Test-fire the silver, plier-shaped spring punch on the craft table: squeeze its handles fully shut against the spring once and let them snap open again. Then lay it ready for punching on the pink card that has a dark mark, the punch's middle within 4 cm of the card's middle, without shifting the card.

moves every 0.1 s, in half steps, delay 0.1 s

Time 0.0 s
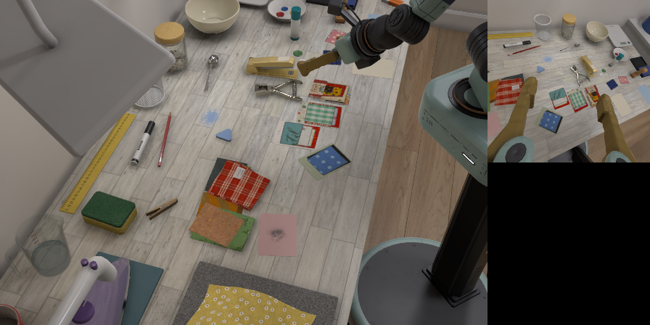C548 R535679483449567553572501569100e599602455

hold
R498502504499498497500
R497506512498496495500
R494514524493492491500
R492522538491486485500
R491530551488482482500
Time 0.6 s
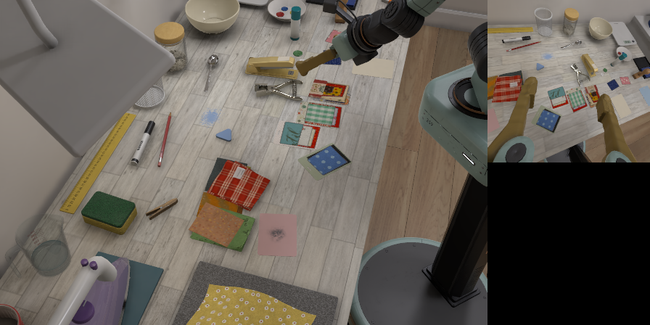C548 R534681486450572549569499572100e599602455

R492538558488478482474
R494542563489476484500
R501548564489474486500
R505544553491478492500
R505534539495484498500
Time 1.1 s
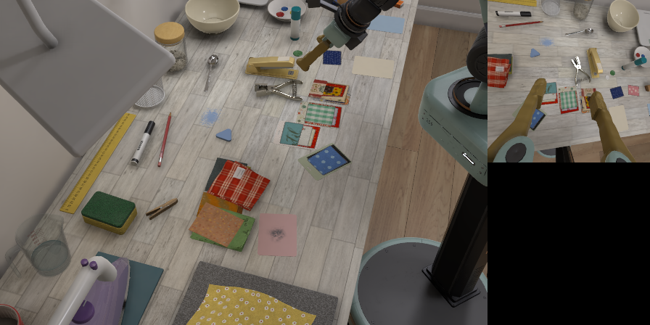C548 R533692502453583530552499585074e590605465

R502526529497488501500e485516535
R502526525498488499500
R502528531498486499500
R503548543497480501500
R505564553498474505500
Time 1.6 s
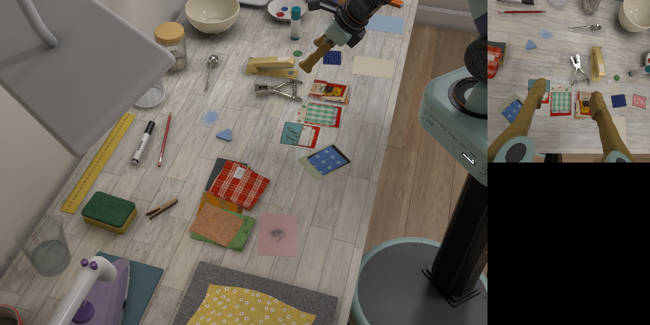C548 R533700510450584520541502591074e585610475

R506578557502470510500
R501584557504470515500
R495580546508472517500
R491570531508476517500
R490552518507482514500
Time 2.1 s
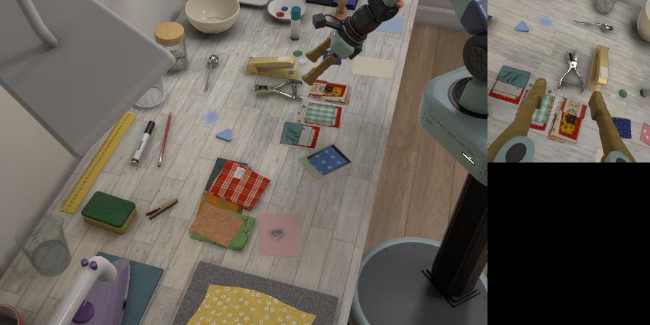C548 R533721524437577508515503599074e583629496

R492534509507490509500
R496516505505496504500
hold
hold
R500500500500500500500
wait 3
R489510500
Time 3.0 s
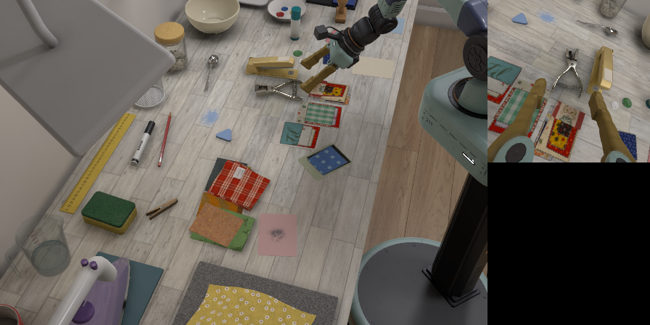C548 R532727526432573506508500600074e583639502

R480522500
R471534501499498502500
R467542501
R473538501501498503500
R484528502
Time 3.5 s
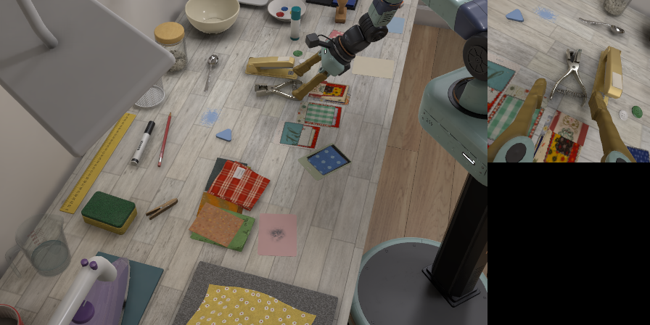C548 R526734526431573504507500600074e579646502

R494516499
R496506498500500500460
hold
hold
hold
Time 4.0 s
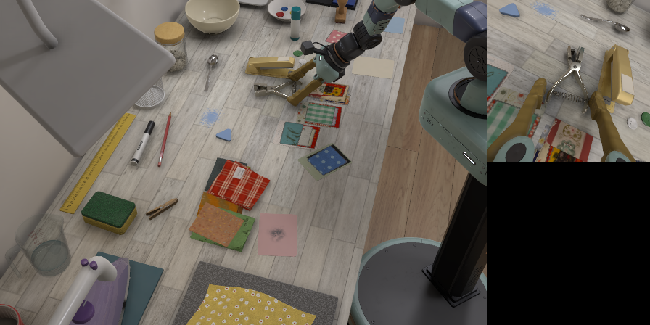C548 R524737526431572505507500600074e578651502

hold
hold
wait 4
R499504502500500500526
hold
hold
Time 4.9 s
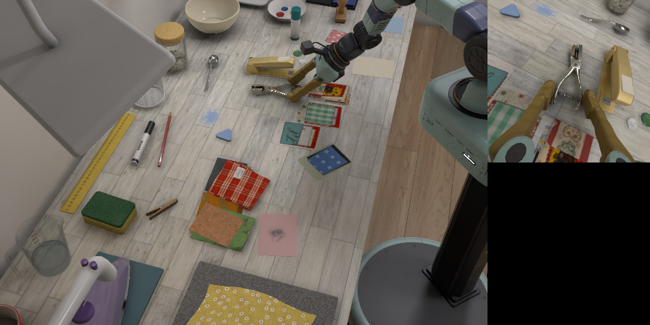C548 R524737526431572505507500600048e578651502

hold
hold
hold
hold
hold
hold
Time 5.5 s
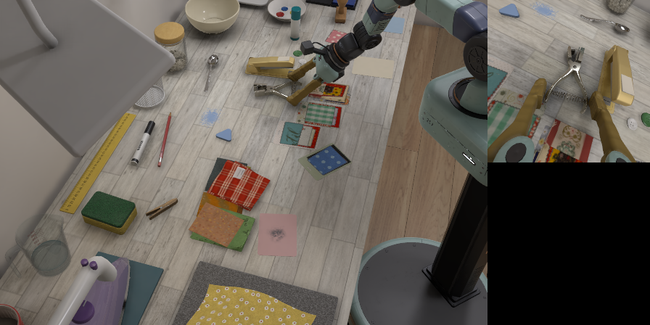C548 R524737526431572505507500600074e578651502

hold
R497494501
R493484501500500500490
R477476503500500500466
R463476504499502502500
R455488502
R453502503501502503500
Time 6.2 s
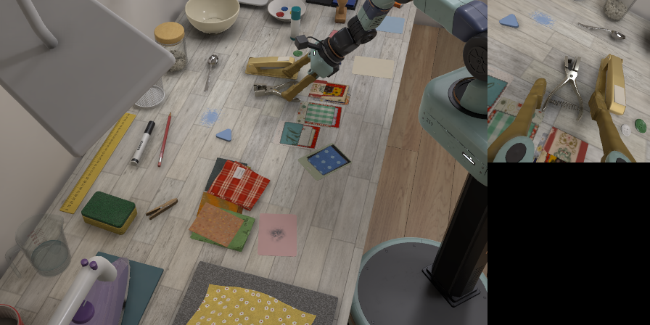C548 R520733526430572505507500600074e576649501

R463514504
R477520503
R488520503
R493516501
hold
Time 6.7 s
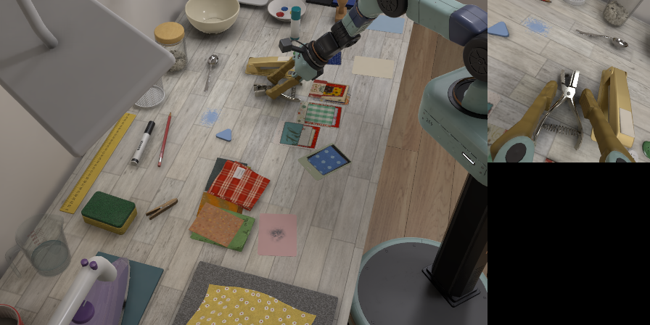C548 R511737527430571506508500600040e573655499

R498504499
hold
R498506499500500500490
R498506499500500500490
R498506499500500500490
R499506502500500500480
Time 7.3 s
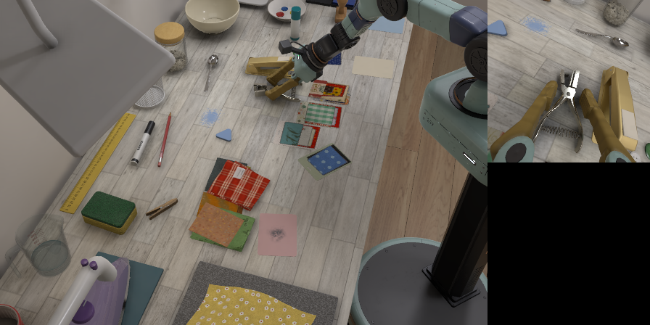C548 R511737527429570506508500600037e573657499

hold
hold
hold
hold
hold
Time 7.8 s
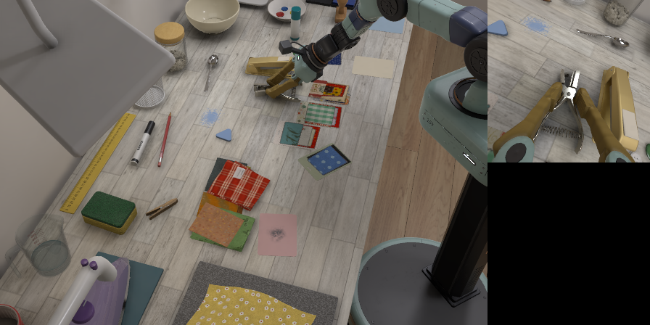C548 R511737527429570506508500600023e573657499

hold
R498504499501500498492
hold
R500504500500500500504
hold
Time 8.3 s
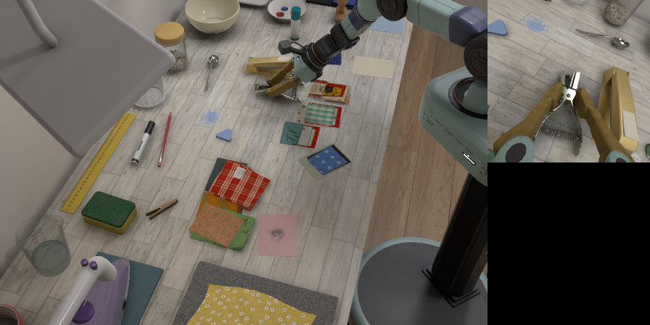C548 R511737527429571506508500600022e573656499

hold
hold
hold
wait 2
R498492499
R500478496
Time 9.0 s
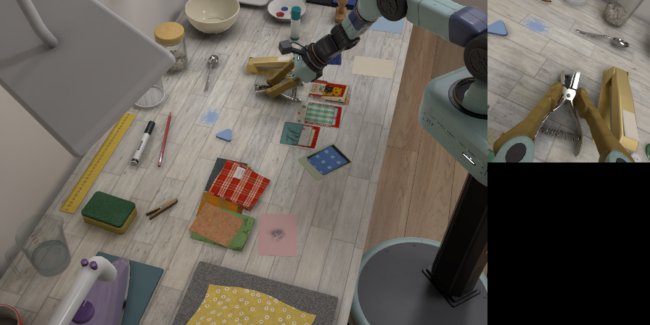C548 R511737527429570506508500600022e573657499

R500456485501498498500
R500444470500494500500
R498450440500484500500
R497464411498478499500
R497482392498472499500
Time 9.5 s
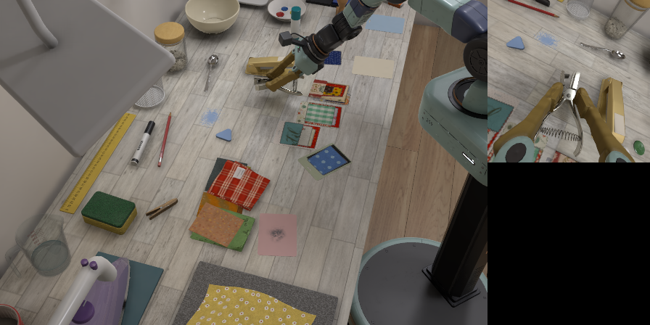C548 R511728523429571504505499600022e572644496

R498494384499470502500
R499500382499468502500
R498500384497466501500
R498500384498464499500
R499500382498462499500
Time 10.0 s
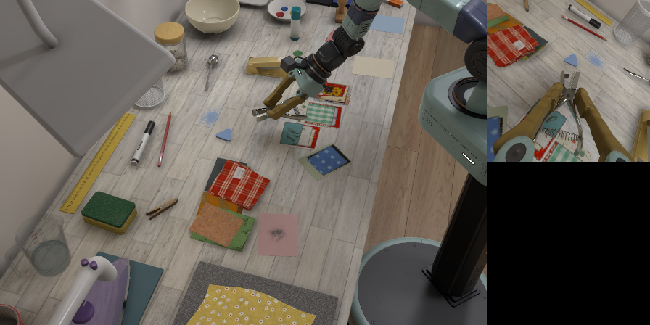C548 R510725491431571484477499597022e567637488

R499498382497462501500
R499498382497462501500
R500500384500460500500
R500500384500460500500
R500498384497460501500
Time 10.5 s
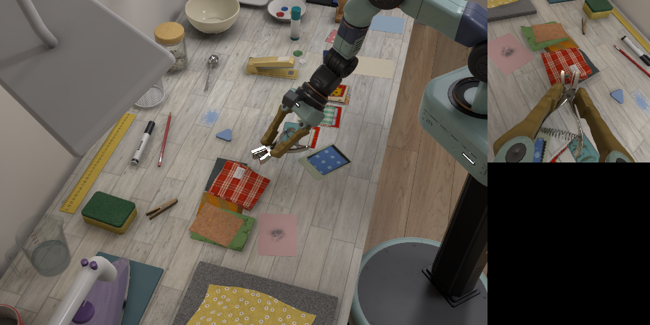C548 R509725461441571463446500584022e560635476

R501498383497462501500
R500502384497464501500
R501506387498464499500
R502510396500468500500
R502514411499474502500
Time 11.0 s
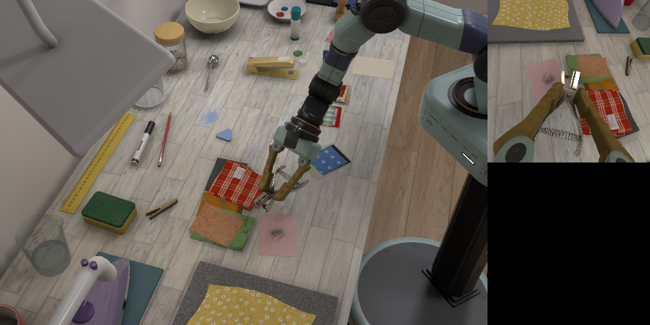C548 R509726431456571445422500562022e555637461

R499516436497482501500
R500514461498488499500
R501508483
hold
hold
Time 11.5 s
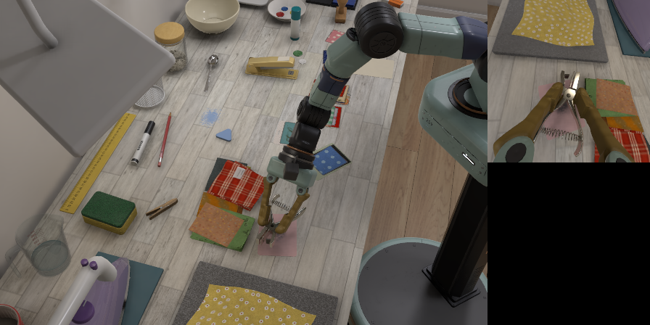C548 R509729416465571439413500550022e553643453

R500508500
R500518500
R500526500
R500528500
R500524500
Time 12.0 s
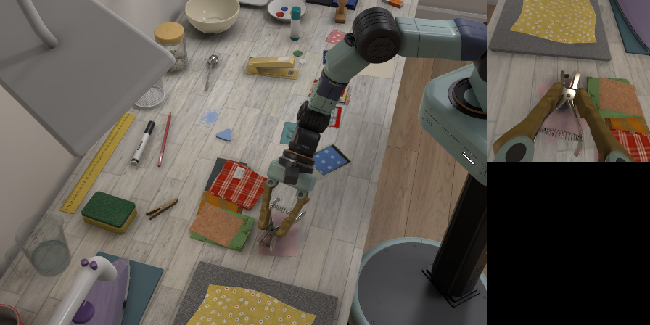C548 R509733416465571439413500550022e553646453

R500516500
R501508503
hold
R500500500
hold
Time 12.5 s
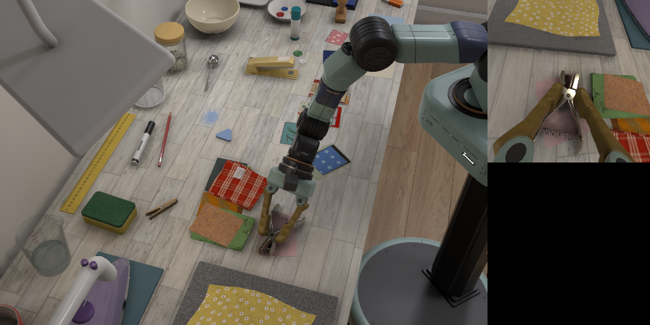C548 R509737416465571439413500550022e552649453

R500500500500500500514
hold
hold
hold
hold
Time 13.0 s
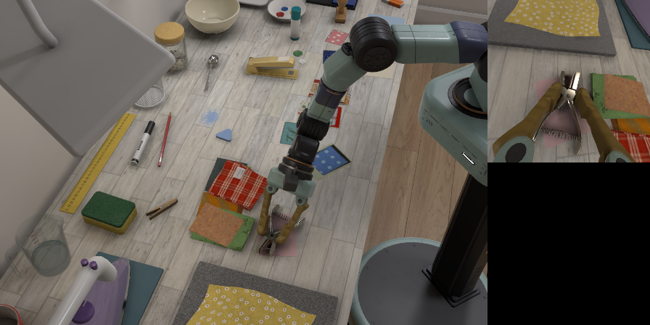C548 R509737416465571439413500550033e552649453

hold
R500498500
R501490503
R504478506500500500540
R509462515500500500540
R513448521500500500540
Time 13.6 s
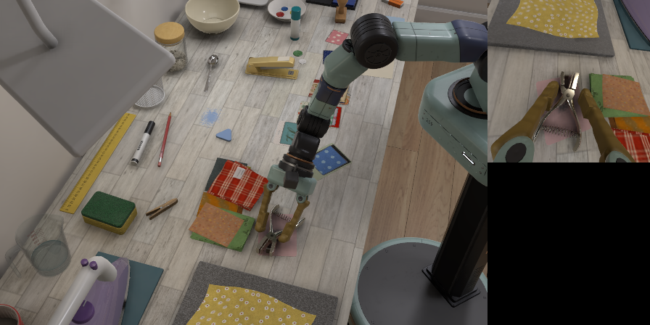C548 R509735416465571439413500550036e552647453

R517438531500500500540
R521436537500498500540
R523440538500498500540
R522448536498500499532
R517462527
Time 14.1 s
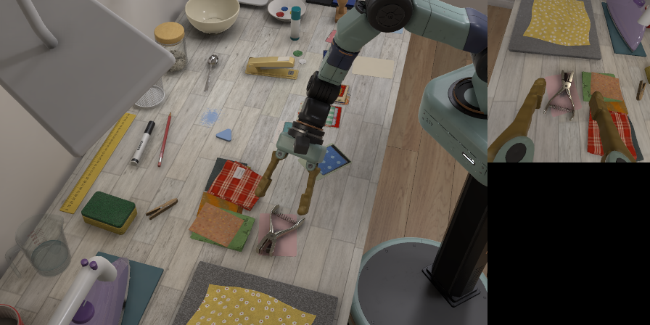C548 R514719424465571439413499550076e558632459

R510476517
R505488509
hold
hold
hold
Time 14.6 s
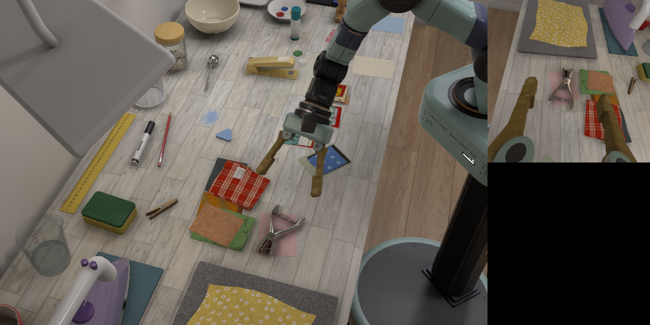C548 R517713429465571439413500550100e561626462

hold
hold
hold
hold
hold
